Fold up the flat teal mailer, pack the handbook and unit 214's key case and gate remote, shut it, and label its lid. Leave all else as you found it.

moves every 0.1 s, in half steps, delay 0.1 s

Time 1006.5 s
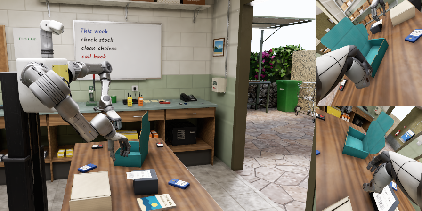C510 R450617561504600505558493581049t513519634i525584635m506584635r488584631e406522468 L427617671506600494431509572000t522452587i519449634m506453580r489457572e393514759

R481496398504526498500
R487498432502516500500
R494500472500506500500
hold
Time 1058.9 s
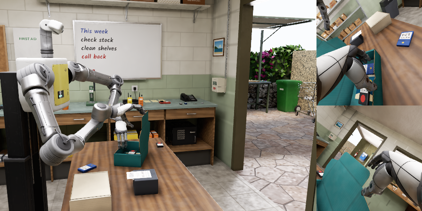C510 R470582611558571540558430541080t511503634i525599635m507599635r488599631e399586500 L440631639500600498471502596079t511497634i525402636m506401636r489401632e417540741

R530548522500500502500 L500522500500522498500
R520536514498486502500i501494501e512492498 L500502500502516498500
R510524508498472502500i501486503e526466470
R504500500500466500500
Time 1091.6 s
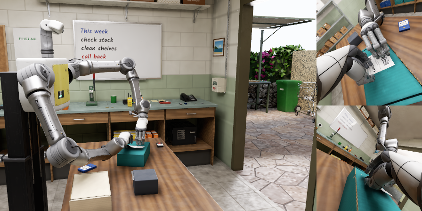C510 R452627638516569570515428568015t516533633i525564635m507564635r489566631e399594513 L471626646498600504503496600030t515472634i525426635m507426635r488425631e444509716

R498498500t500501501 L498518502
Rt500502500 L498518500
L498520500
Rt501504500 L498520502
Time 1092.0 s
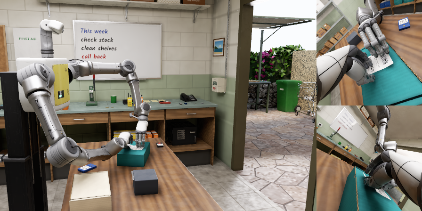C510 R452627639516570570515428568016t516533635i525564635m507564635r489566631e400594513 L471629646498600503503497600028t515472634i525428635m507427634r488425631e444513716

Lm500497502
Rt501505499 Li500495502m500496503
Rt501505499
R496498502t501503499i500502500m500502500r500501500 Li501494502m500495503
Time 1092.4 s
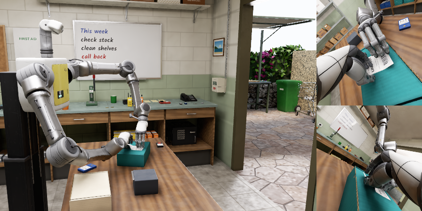C510 R452627638516569570515428568014t516534635i525564635m507564635r489566631e400594513 L471630645498600502504498600027t515472634i525430634m506429633r488425631e444514716

R486498504t501503499 Li501493503m500494504
R474496506 Li501492503
R462496508 Li501491503m500493504
R458494504t501505499 L500520508i500490502m500492504
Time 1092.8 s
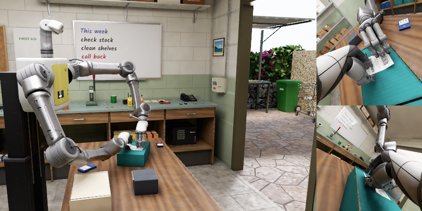C510 R451627639516570570515428568017t516533635i525566635m507566635r489566631e399594513 L470629645498600502504498600026t515472634i525430635m507429634r488425631e443514716

R466486480
R477480450502500502500t501507498 Li499492501m500493503
R495484424
R509498418t500502499 Li498497501
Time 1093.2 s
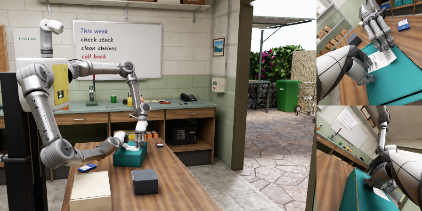C510 R445625635516569570515428568015t516536634i525566635m507566635r489566631e394594508 L470629645498600501504499600032t515472634i526423636m507426635r488425631e443514717

R513512446t500497501 Li498498501
R510520476 Li498498501m500494503
R504524496 L504516506i498498500
R500522502 L500512506i498499500m500493503
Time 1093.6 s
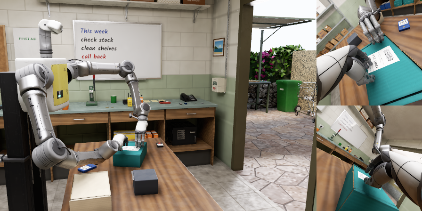C510 R446626623516569571515428567014t516536634i525566635m507566635r489566631e392591500 L470629645498600501504499600031t515472634i526424636m506427635r488425631e443514717

R500514502 L486512506m500493503
Rt499495501 L468510508i500501500
Rt499492502 L452512511i500502500
Rt498490502 L446510513i501502500
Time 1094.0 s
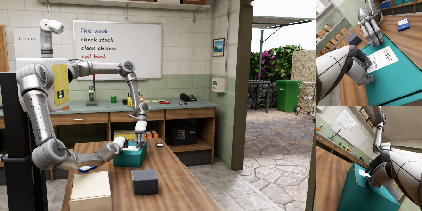C510 R447629623516569571515428567008t517542633i525566635m507566635r489566631e391592501 L468629645499600502503498600032t515472634i523423636m506426635r488425631e442513718

Rt498489502 L446510511i501502500
Rt498488503 L450510509i501502500m501495503
Rt498487503 L452510509
Rt498487503 L454510508
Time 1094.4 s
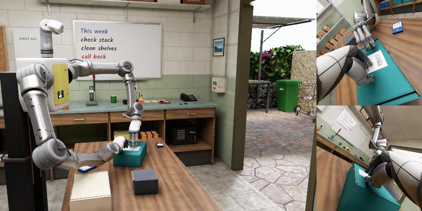C510 R447629623516569571515428567010t517540633i525566635m507566635r489566631e391592501 L459629647500600502503498600031t515472634i525426636m506425635r488425631e439513723

Rt497486503 L466508506m502495503
Rt497485503
Rt497484503 Lm502496503
Rt497483503
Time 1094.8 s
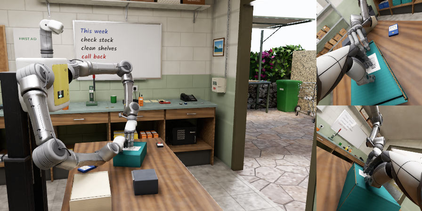C510 R446629623516569571515428567011t517540633i525566635m507566635r489566631e391592501 L453629648500600503503497600030t515472634i525426636m506425636r488425631e437514725

R498500498t496480503i500502500m500502500r500503500 L494502504t500502500i500498499m501494502r500499500
R498466492t496475502i500506500m500506500r500506500 L494470510t499505500i500495500m501489502r500495500
R494432480t495470501i500509500m500509500r500509500 L494434520t499508500i500491500m501485501r500492500
R484424454t496473499i500511500m500511500r500510500 L496422546t499508500i500492500m499492498r500492500
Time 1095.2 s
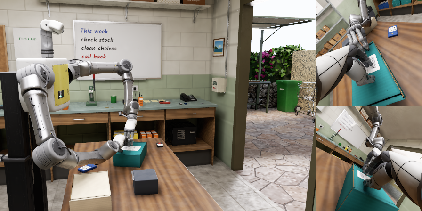C510 R447624622516569570516428568031t514523635i525570635m507570635r489571631e392590500 L453625649499600503503497600039t514475634i525423635m508418638r488422631e437512726

R473438428t499496499i500511500m500511500r500511500 L493436572m499500498
R469450414t501506499i500508500m500508500r500509500 L493448588m499504498
R471452414t502510500m500505500 L495452590
R473454412t501506500 L495454592e440464547
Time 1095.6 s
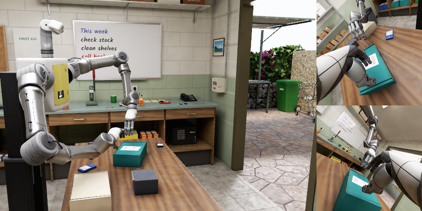C510 R442611608516569570515428568053t512513634i525582635m507582635r489583631e388580485 L452612664499600503503497600050t513482634i525417635m507415635r488416631e429496733

R475460418 L495458586e435480553
R483474448 L497474558
R492490480
L500500504
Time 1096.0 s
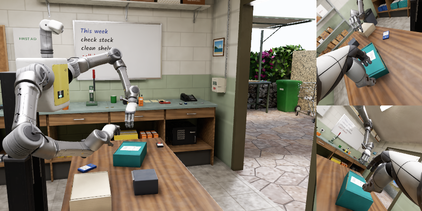C510 R438604594516569570515428568050t513517634i525583635m507584635r489584631e380569473 L451605678499600503503497600050t513482634i525417635m507416635r488416631e416491743

hold
hold
hold
R496498500
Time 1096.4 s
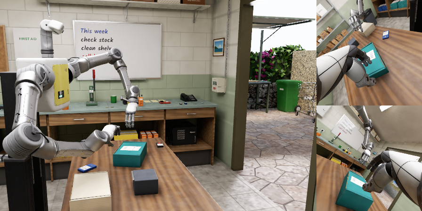C510 R438605594516569570515428567050t513517634i525583635m507584635r489584631e380569473 L451606678498600503503497600050t513482634i525417635m507416635r488416631e416491743

L496498500
hold
hold
hold
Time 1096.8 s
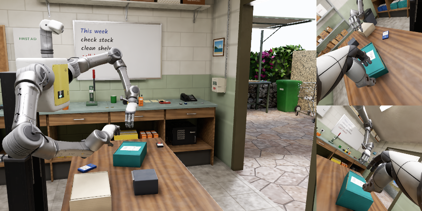C510 R438605594516569570515428568050t513517634i525583635m507584635r489584631e380569473 L451605679498600504503497600050t513482634i525417635m507416635r488416631e416490743

hold
hold
hold
hold
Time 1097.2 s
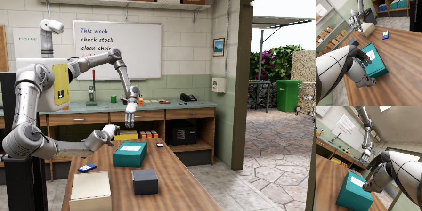C510 R438605594516569570515428568050t513517634i525583635m507584635r489584631e380569473 L451605679498600504503497600050t513482634i525417635m507416635r488416631e416490743

done
